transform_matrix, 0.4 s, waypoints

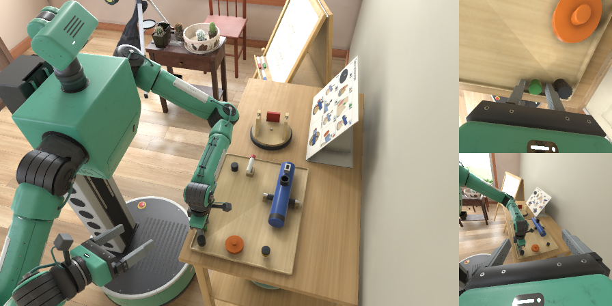R 369 -373 406, 45 84 -30, 87 -34 35, 110. L 427 -119 21, -1 0 -100, -2 -100 0, 44. Base. Camera 690 -663 1100, -18 63 -75, 97 23 -4
right matrix: -0.197 0.872 0.448 0.369 0.421 -0.338 0.842 -0.373 0.886 0.355 -0.300 0.406; gripper: 0.110
left matrix: 1.000 -0.022 -0.008 0.427 -0.022 -1.000 -0.005 -0.119 -0.007 0.005 -1.000 0.021; gripper: 0.044
base: 0.000 0.000 0.000

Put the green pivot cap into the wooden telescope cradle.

right matrix: -0.198 0.871 0.449 0.369 0.421 -0.338 0.842 -0.373 0.885 0.356 -0.300 0.406
left matrix: 1.000 -0.022 -0.007 0.427 -0.022 -1.000 -0.005 -0.119 -0.006 0.005 -1.000 0.019; gripper: 0.004
